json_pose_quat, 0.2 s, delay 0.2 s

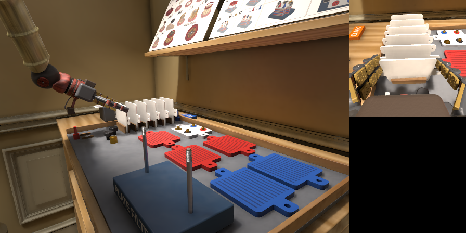R 476 545 103, 85 14 -50, 16 -99 0, 119. Camera 350 -313 252, 38 90 -23, 92 -39 -4
{"arm": {"position": [0.476, 0.545, 0.103], "rotation": [0.039, -0.864, -0.070, -0.497], "gripper": 0.119}}

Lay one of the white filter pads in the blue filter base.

{"arm": {"position": [0.476, 0.544, 0.115], "rotation": [0.040, -0.864, -0.071, -0.498], "gripper": 0.115}}
